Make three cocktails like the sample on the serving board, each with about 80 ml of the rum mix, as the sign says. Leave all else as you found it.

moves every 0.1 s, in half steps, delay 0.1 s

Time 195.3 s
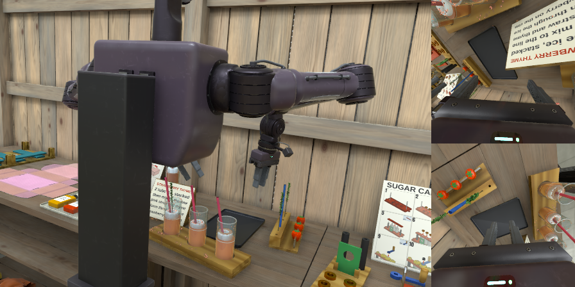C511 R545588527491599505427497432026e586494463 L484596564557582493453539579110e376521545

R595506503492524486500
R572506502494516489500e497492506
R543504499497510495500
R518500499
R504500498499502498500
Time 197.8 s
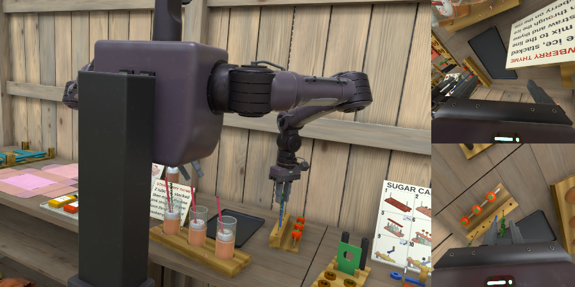C511 R565602529500600500417500445026e586499465 L485596564557582493453539579110e376521545

hold
R499498498500500500484
hold
hold
hold
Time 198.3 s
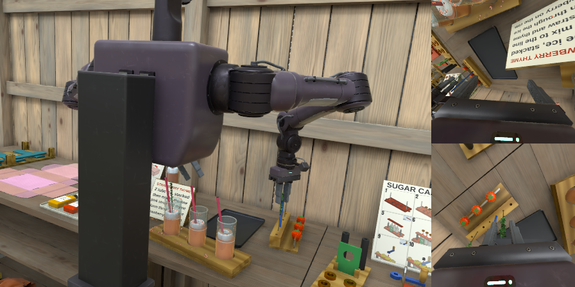C511 R565602529500600500417500445026e585500465 L484596564557582493453539579110e376521545

hold
hold
hold
hold
hold
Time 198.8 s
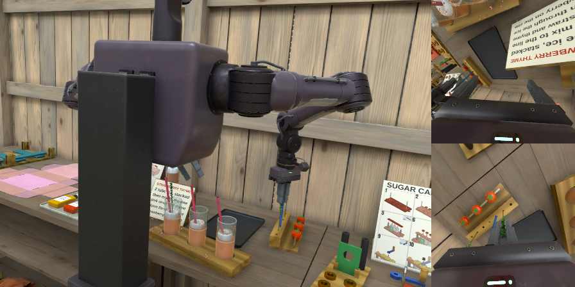C511 R565602529500600500417500444011e585500465 L485596564557582493453539579110e376521545

hold
hold
hold
R500484496
R500466496
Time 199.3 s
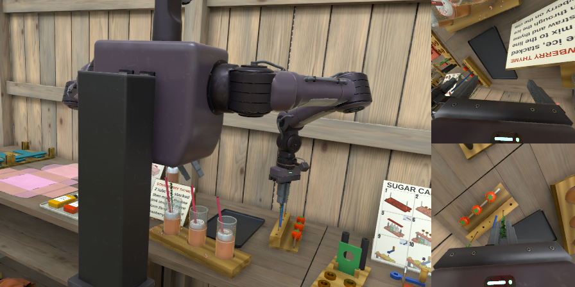C511 R565601529500600500417500444011e585500465 L485596564557582493453539579110e376521545

R499446498
R495434496e501466493
R483432493503498501500e497458495
R462438489503494501500e495456496
R435448481503488501500e492464502
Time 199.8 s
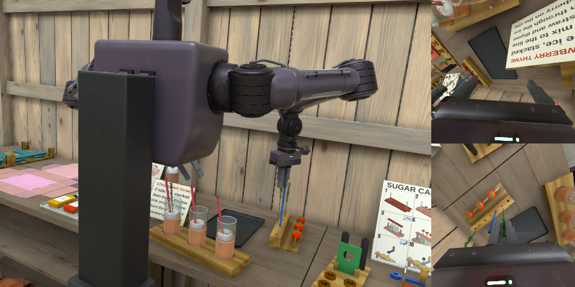C511 R562586528500600501418500443011e586492462 L485596564557582493453539579110e376521545

R411458473502484504500e492476507
R401460472502484504500e490472510
R401462469504486503500e482462517
R402464462501486502500e481466519
R403464459501488502500e479476525
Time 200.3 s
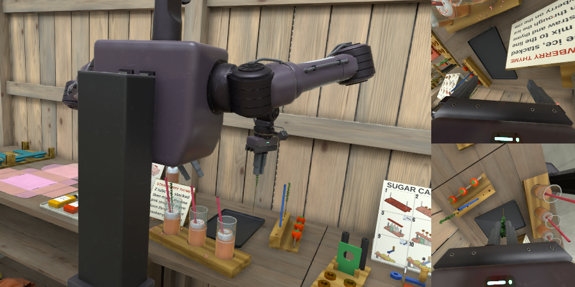C511 R537574521498600504426501433011e584482463 L484596564557582493453539579110e376521545

R405464458501488502500e475476529
R406464460500486500500e462458534
R405468458499484498500e454456541
R405470458497482499500e450466546
R407480462496480497500e439476556
